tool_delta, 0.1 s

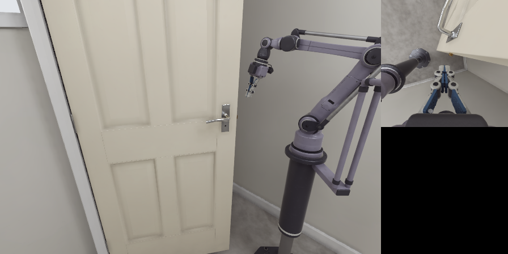R 281 255 1001, -27 96 3, -47 -16 87, 0. Camera 1382, -1 39 92, 100 3 0

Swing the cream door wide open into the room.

R483542489509514499501
